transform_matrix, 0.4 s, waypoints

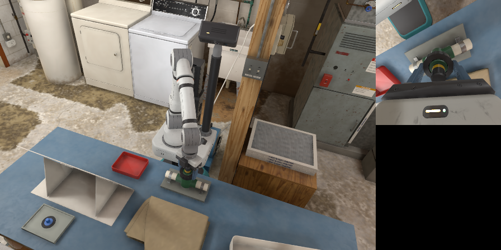R 403 194 103, 1 0 -100, 35 94 1, 70. Base. Camera 1112 390 1013, -73 -22 -65, -34 94 7
matrix: -0.938 0.346 0.005 0.403 0.346 0.938 0.004 0.194 -0.004 0.006 -1.000 0.103; gripper: 0.070
base: 0.000 0.000 0.000

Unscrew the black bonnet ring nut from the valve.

matrix: -0.958 -0.287 0.005 0.402 -0.287 0.958 0.003 0.194 -0.006 0.002 -1.000 0.105; gripper: 0.058
